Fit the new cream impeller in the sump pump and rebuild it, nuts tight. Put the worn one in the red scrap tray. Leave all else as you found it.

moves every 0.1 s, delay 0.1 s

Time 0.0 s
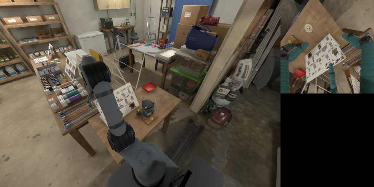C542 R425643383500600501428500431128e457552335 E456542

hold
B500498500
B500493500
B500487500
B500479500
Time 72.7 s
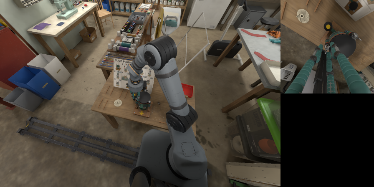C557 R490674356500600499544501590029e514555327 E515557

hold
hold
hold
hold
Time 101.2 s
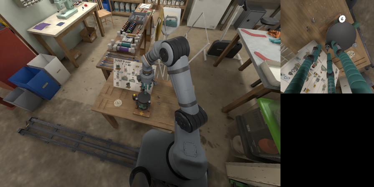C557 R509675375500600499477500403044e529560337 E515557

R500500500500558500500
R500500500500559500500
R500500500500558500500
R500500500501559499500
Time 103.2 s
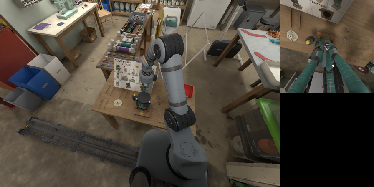C557 R509675374500600500570500571018e523558337 E515557

hold
hold
hold
hold
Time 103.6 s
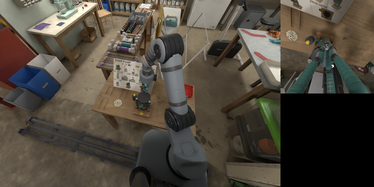C557 R509675374500600500570500571016e523558338 E515557

hold
hold
R500500500500476500500
R501499500500452501500
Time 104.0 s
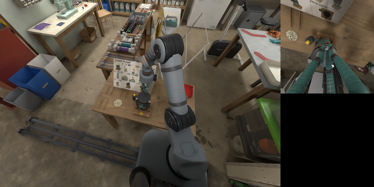C557 R509675374500600500567500574015e523558337 E515557

R501499500499442501500
R501500500499442501500
R501500500499442501500
R500499500499441501500
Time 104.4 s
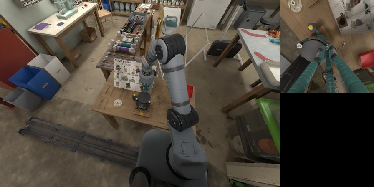C557 R509675375501600500489500599015e525558337 E515557

R500499500499441501500
R501499500499441501500
R501500499498441501500
R501500499498442500500
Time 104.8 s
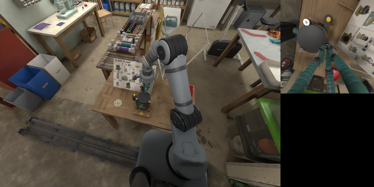C557 R509675375500600501417499555015e527558337 E515557

R501500499499441500500
R501500499499442500500
R501500499499442500500
R501500499499441499500
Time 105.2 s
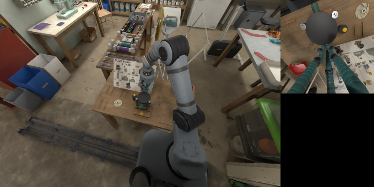C557 R509675375499600501404500472015e528559337 E515557

R501499499499441499500
R501499499499442499500
R502500499499442499500
R502500499499441499500
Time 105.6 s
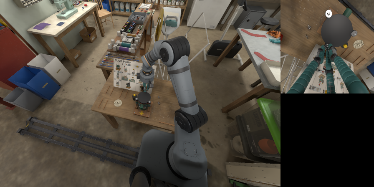C557 R509675375499600500460500408015e529560337 E515557

R502500499500441500500
R502500499500441500500
R502500500500441500500
R502500500500441500500
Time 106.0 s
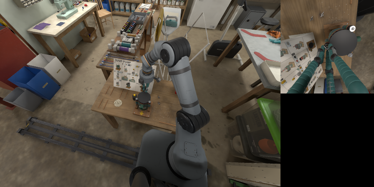C557 R509675375500600500544500410015e530561337 E515557

R502500500500441500500
R502500500500445500529
R502500501500465500500
R502500501
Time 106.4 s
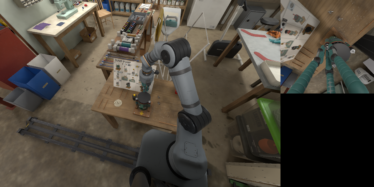C557 R509675375500600500596500471018e530562336 E515557

hold
R500500500500500500500
hold
R500500500500504500500
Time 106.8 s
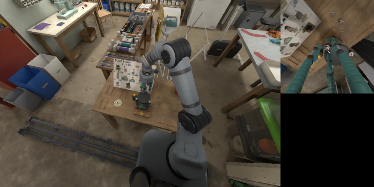C557 R509675375500600500597500475044e531562337 E515557

R500500500500525500500
R501500500500546500500
R501500499500557500500
R500500499500559499500
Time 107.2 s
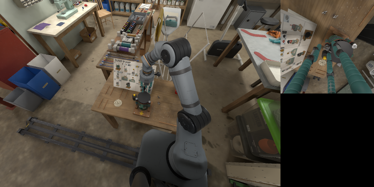C557 R509675375500600500576500435044e530561337 E515557

R499499500500558499500
R499500501500558499500
R500500500501558500500
R501500500501559500500
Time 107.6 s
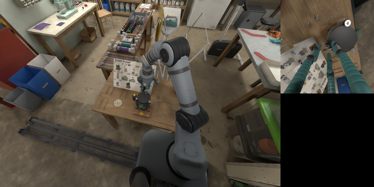C557 R509675375500600500499500400044e529561337 E515557

R500500500500559500500
R500500500500558499500
R500500500500558499500
R500500500500558500500
